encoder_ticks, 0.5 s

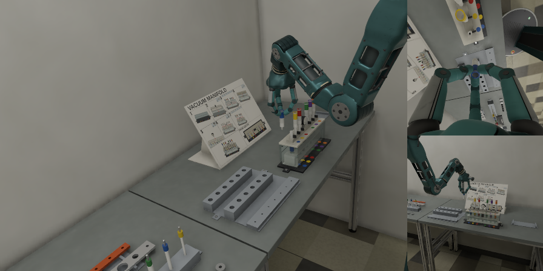R joints -12 14 117 -20 -95 -155, 475 51 254, 0 1 -100, -94 34 1, 10, tips 0 -13 151, 12 7 151, -12 7 151. Torso joints 828. Base. Camera -405 653 674, 86 -29 -41, -38 -91 -15
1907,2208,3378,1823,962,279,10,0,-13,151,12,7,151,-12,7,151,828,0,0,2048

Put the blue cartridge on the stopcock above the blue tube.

2023,2217,3317,1911,1046,178,0,0,-3,146,-1,-1,143,2,-1,143,828,0,0,2048
